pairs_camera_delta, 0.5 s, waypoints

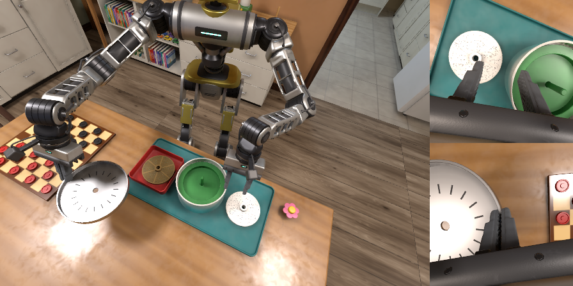R -437 99 574, -19 82 54, -95 -29 11, 3. L 67 140 619, -18 82 55, -95 -28 10, 50. Base. Camera 724, 8 -58 -81

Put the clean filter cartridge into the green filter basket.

R: position x=+0 y=+0 z=+0 rotation rx=-0.1 ry=+0.2 rz=-0.1 grip=-3 | L: position x=+44 y=+61 z=+48 rotation rx=+0.2 ry=-1.2 rz=-2.2
